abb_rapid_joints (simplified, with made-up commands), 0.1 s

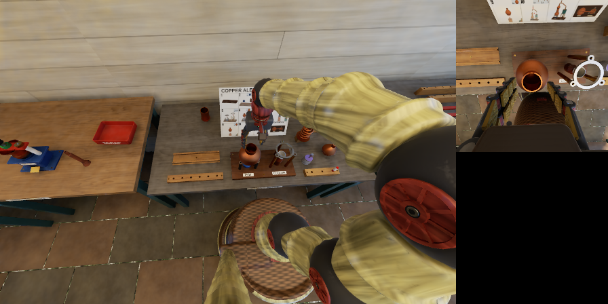R joints -8 -17 29 115 0 52 7, 406 51 261, 1 0 -100, 0 -100 0, 67. Torso joints 120. Base. Camera 38 188 872, 47 -3 -88, -6 -100 0
MoveAbsJ [-7.5,-17.5,29.2,115.3,0.3,52.3,7.3], v10, fine, tool0;
g_MoveTo 67.2;
Set_torso [119.9];
Set_base [0.0,0.0,0.0];

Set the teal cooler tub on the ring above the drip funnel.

MoveAbsJ [-7.5,-17.5,29.0,115.1,0.2,52.9,7.3], v30, fine, tool0;
Set_base [-0.1,0.0,0.0];
